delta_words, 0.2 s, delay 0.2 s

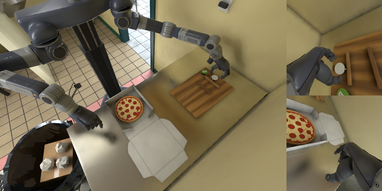R -294 638 213, -6 98 -16, 95 1 -33, 49, tips 15 3 124, 15 91 126, 6 44 74, -10 40 66, -21 39 59. L 459 714 564, 0 100 1, -87 0 48, 56, tips 15 -11 125, 24 -82 125, 6 -82 125, -10 -40 66, -22 -39 59. Base. Camera 1666, -5 86 51, 100 6 0

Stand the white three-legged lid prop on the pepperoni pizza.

R right 0 tipaway 0 close 1i500500500m500500500r500500500l500500500 L down 21 close 1t500500500i500500499m500500499r500500500l500500500 B500500500
